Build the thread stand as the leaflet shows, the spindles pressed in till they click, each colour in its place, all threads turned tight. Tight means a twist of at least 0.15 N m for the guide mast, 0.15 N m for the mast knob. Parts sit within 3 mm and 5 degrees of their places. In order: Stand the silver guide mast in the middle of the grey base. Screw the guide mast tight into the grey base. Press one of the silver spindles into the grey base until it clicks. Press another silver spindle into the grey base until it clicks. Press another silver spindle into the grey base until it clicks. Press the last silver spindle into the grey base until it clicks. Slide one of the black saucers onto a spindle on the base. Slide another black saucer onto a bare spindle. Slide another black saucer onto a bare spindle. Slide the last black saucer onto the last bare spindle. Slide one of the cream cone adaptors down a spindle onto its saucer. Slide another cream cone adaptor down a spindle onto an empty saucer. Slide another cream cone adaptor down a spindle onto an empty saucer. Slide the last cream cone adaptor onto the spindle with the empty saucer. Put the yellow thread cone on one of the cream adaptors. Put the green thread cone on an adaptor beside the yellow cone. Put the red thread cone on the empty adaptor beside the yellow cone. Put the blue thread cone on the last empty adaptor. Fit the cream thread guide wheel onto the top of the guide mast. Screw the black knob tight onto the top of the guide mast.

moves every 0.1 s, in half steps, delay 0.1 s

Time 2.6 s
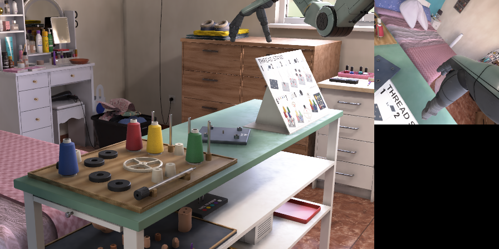C514 R559531719500600500402500522115t519487648i527625649m505626650r484626645e617512645

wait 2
Ri501500500m501500500r500488501
Ri502500500m502500500r500451492
Ri503500500m502500500r502430465
Rm502500500r503440438
Rr504472445
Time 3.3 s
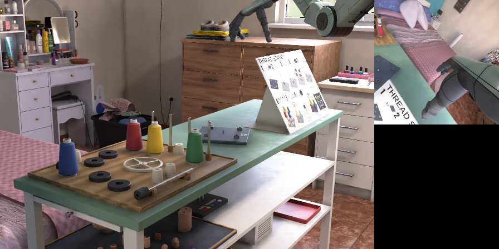C514 R559531719500600500402500522115t519487648i530625649m507626650r484563624e617512645

hold
Rr500500491
Ri500499500
R496500484t500504501i500494501m500496500
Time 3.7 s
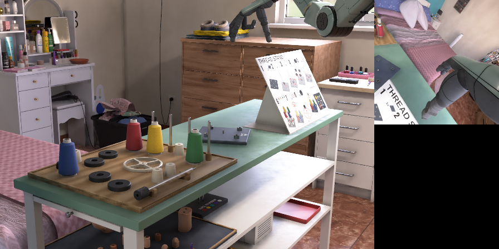C514 R559531719500600500402500522115t519487647i530625649m508626650r487548580e617512645

R487498460498500498500t500507501i500491501m500493500
R481496436498500496500t500510501i500489500m500490500
R477498420498500496500t500510500i500489500m500489500
R477500412498500496500t500510500i500490500m500489500
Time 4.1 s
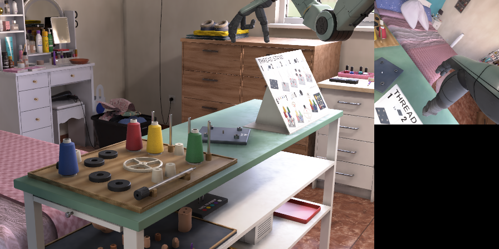C514 R556531708501600499403502522100t520496649i530613650m508617650r487548580e615519638

R475502404496500494500t500510500i500490500m500489500
R475510400496500494500t500511500i500490500m500489500
R477516400496502494500t500511500i501489500m500489500
R479522398496502494500t500511500i501489500m500489500
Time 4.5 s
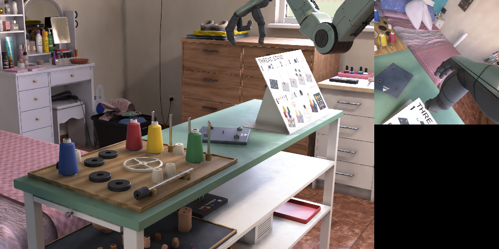C514 R551532687505600498403505523073t520509649i530600650m508603650r487548580e612528626

R483528400496500496500t500510500i500489500m500489500
R485532402496500496500t500510500i500489500m500489500
R485534402496500494500t500509500i500489500m500489500
R485534402496500494500t500509500i500494500m500489500
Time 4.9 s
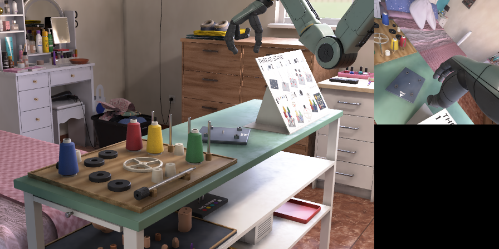C514 R547540662509600496403510524044t520523649i531584650m508587650r487548580e611537612

R485534402496500494500t500510500i500495500m500495500
R487536402496500494500t500499500i500498500m500499500
R489536404496502494500t501508498i499493498m500495498r500501498
R489536404496502496500t500501500i500499500m500498500r500501500
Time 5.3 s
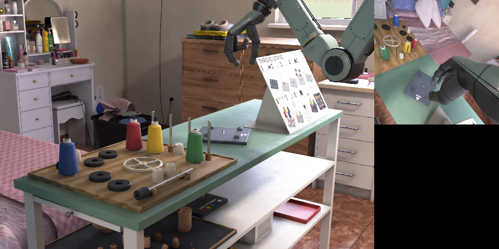C514 R544547643513599494404514524033t520528649i531580650m508582650r487548580e614544597

R489536404496500496500t500503500i500499500m500499500
R491536402496498494500t500512497i499495499m500495498r500500498
R491534402496500494500t499500500i500501500m501500500r500499500
R491536404496500494500t500499501m500501501
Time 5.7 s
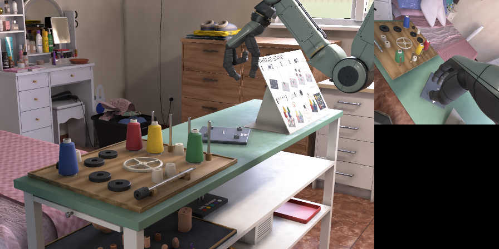C514 R542555621517598492405518524019t520537647i530575649m508577648r487549578e618549585

R491536404496500496500
R493536402496500496500
R495534402496498496500
R493534404496498496500
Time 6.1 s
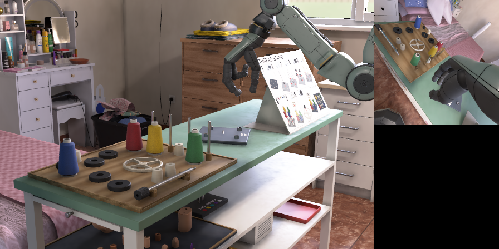C514 R541563599521597490406523524027t520533649i531579650m508579650r487548580e624551576

R493536404498500496500
R493536404498500496500
R493536402
R495536404496498498500
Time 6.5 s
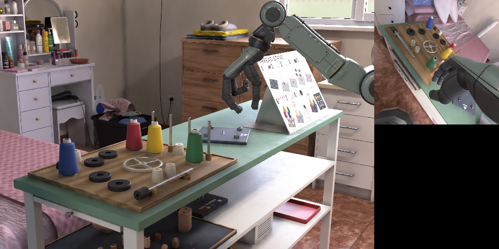C514 R539571577524596489406526523027t520533649i531579650m508579650r487548580e628552570

R495534408496498496500
R495532416
R495530424
R495526434498500500500
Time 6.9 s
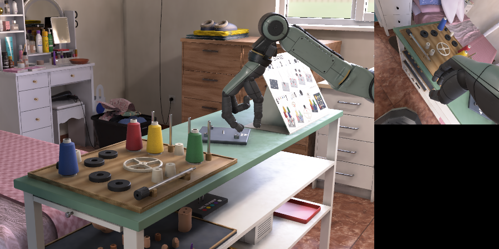C514 R538578557526596488407528522027t520533649i531579650m508579650r487548580e630553566

R497520442498500498500
R497516452
R497514460
R498510476
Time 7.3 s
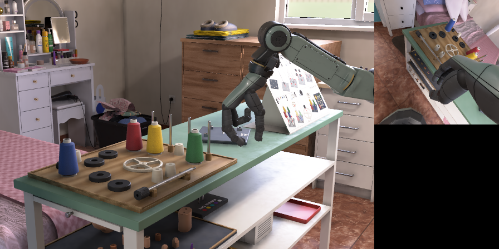C514 R538583543527595488407530522027t520533649i531579650m508579650r487548580e629552564

R500504492
hold
R500498500
hold
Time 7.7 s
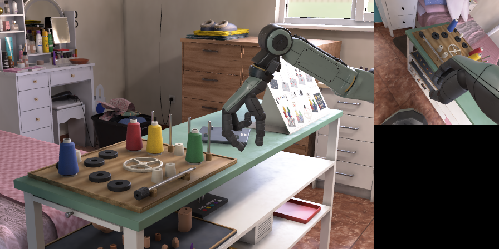C514 R537584542527595488407529522027t520533649i531579650m508579650r487548580e629552564

hold
hold
B500500504
B500500509
B500500516
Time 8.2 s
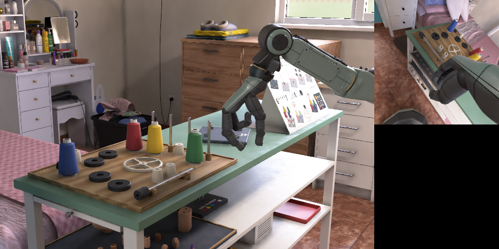C514 R538584541527595488407529521027t520533649i531579650m508579650r487548580e629552564

B500500522
R500500498 B500500528
B500500534
B500500539
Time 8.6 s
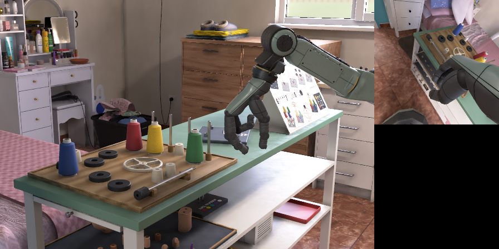C514 R540584532528595490405529514027t520533649i531579650m508579650r487548580e629552561

B500500543
B500500548
B500500552
R502500498 B500500556
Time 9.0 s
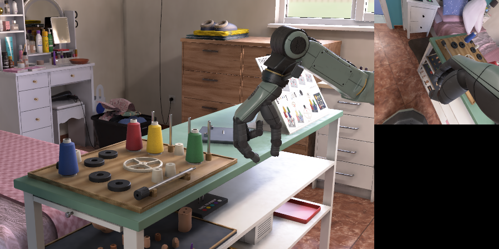C514 R545584514529595494404529500027t520533649i531579650m508579650r487548580e630552555

B500500559
B500500562
B500500564
B500500566
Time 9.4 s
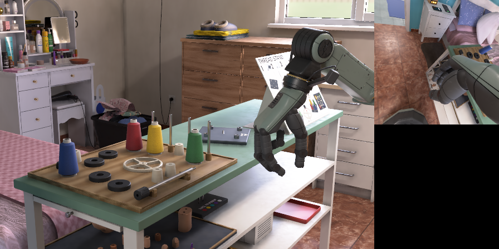C514 R557584493530595499406529483027t520533649i531579650m508579650r487548580e632552549

B500500567
B500500568
B500500567
B500500567
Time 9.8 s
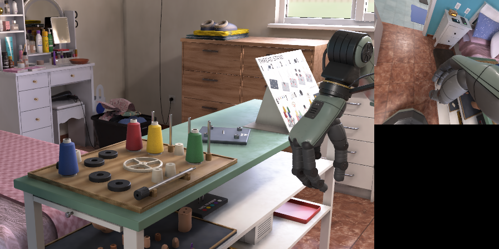C514 R574584472529595506412529463027t520533649i531579650m508579650r487548580e636552542

B500500566
B500500564
B500500561
B500500558
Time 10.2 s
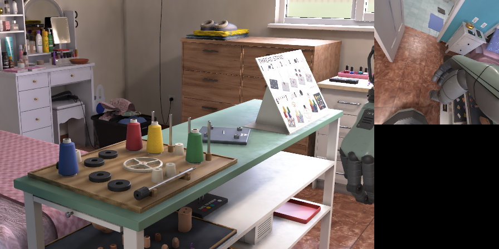C514 R597584453527595512422529444027t520533649i531579650m508579650r487548580e641552537

B500500555
B500500552
B500500547
R498500500 B500500543
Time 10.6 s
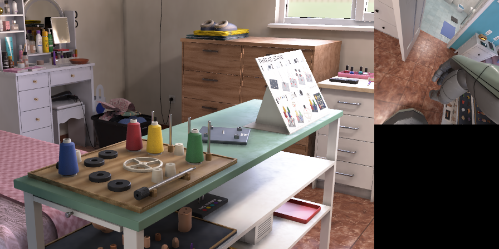C514 R614584445525595516431529434027t520533649i531579650m508579650r487548580e645552533

B500500537
B500500532
B500500527
B500500521
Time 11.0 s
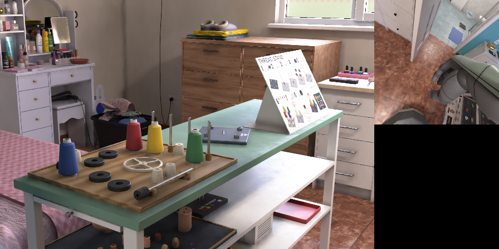C514 R627584440523595519439529427027t520533649i531579650m508579650r487548580e648552531

B500500514
R498500502 B500500508
B501500503
B507500500
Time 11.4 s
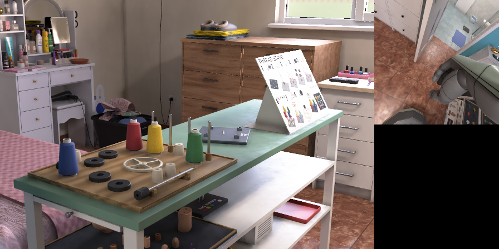C514 R631584438523595520442529424027t520533649i531579650m508579650r487548580e649552531

B516500499
B526500499
B536500500
B544500500
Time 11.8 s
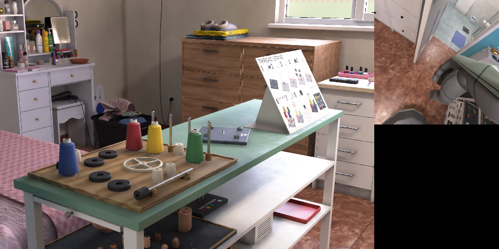C514 R625584430522596519442529424027t520533649i531579650m508579650r487548580e643552522

B549500499
B554500499
B557500499
B558500499
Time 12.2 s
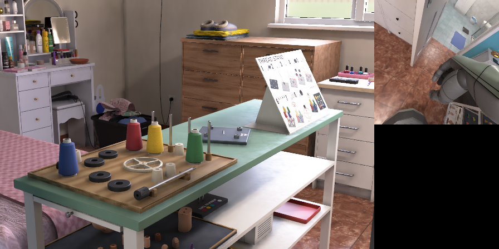C514 R612584414523595519442529424027t520533649i531579650m508579650r487548580e628552503

B557500499
B554500499
B549500499
R502498502 B543500500
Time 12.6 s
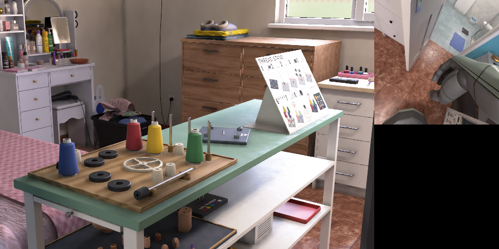C514 R596584394523595520441530425027t520533649i531579650m508579650r487548580e613552484

B535500500
B526500500
B516500500
B507500500
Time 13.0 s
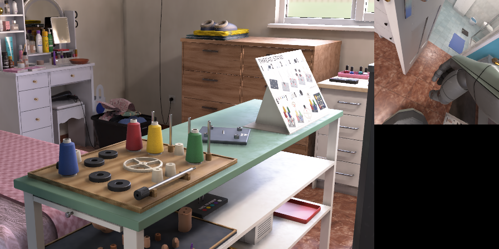C514 R588584382523595520441530425027t520533649i531579650m508579650r487548580e606552474

B501500497
B500500493
B501500488
B502500483
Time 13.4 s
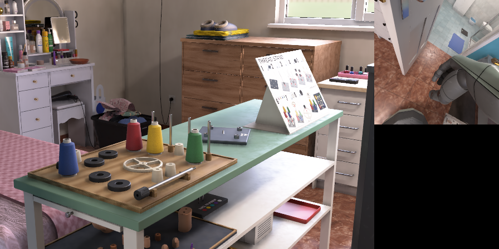C514 R586584382523595519440529425027t520533649i531579650m508579650r487548580e605552474

B502500478
R498500500 B502500474
B503500469
B504500465
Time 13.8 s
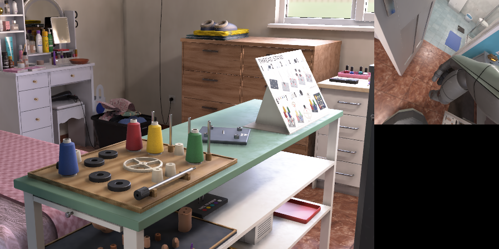C514 R576584384524595517435529430027t520533649i531579650m508579650r487548580e602552475

R498500500 B504500461
B505500457
B505500453
B505500450
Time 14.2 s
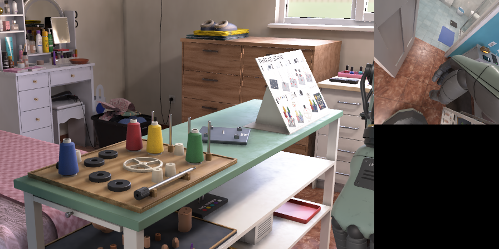C514 R559584390526595514427529439027t520533649i531579650m508579650r487548580e596552476

B506500446
B506500443
B506500441
B507499439
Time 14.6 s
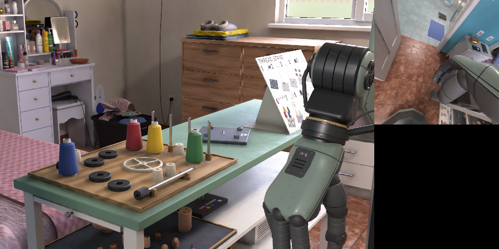C514 R539584400528595509417529452027t520533649i531579650m508579650r487548580e590552479

R500500502 B507499436
B507499435
B507499434
B507499432
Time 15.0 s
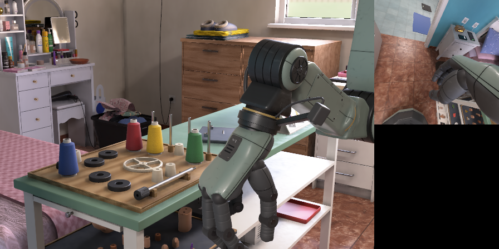C514 R517584417530595504409529469027t520533649i531579650m508579650r487548580e583552484

B507499432
B508499431
B508499431
B507499432
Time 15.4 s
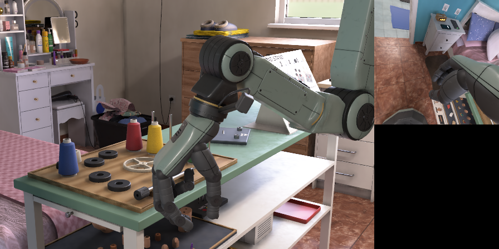C514 R498584439530595497405529490027t520533649i531579650m508579650r487548580e576552491

B507499433
B507499433
B507499434
B507499436
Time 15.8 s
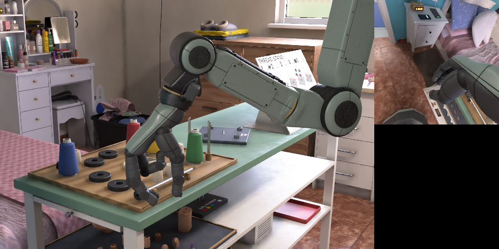C514 R484584464529595491405529510027t520533649i531579650m508579650r487548580e572552498

B507499439
B506499441
B506499443
B505499446
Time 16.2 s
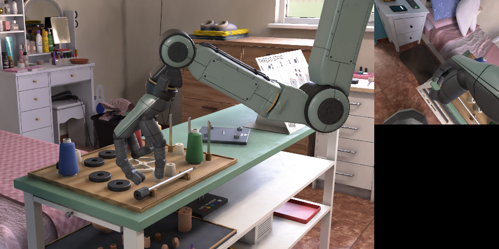C514 R476584489526595486409530528027t520533649i531579650m508579650r487548580e569552505

B505499449
B505499452
B505499456
B504499461
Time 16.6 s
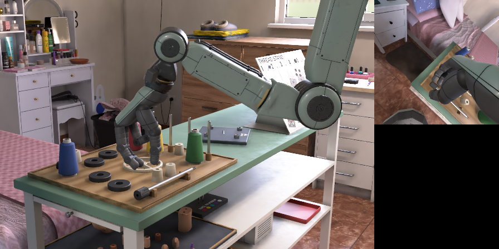C514 R474584510524595482414529542027t520533649i531579650m508579650r487548580e568552512

R500500498 B503499465
B503499468
B503499472
B502499478
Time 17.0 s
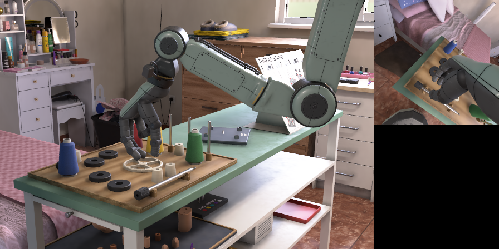C514 R474584525522595479419529551027t520533649i531579650m508579650r487548580e568552516

B501499483
R500498498 B501499486
B501499491
hold
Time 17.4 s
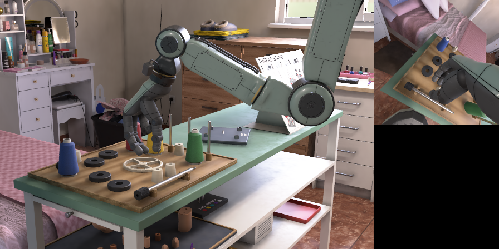C514 R475584531521595478422529555027t520533649i531579650m508579650r487548580e568552518

hold
hold
R512516498 B500500500
R522534498
